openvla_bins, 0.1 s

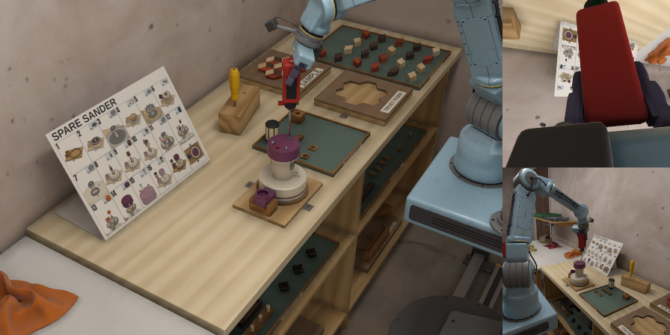R 93 -237 1629, -43 73 53, 1 59 -81, 41. Base. Camera 1948, -1 -80 -60

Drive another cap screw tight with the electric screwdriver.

128 128 128 128 128 128 113 128 128 128
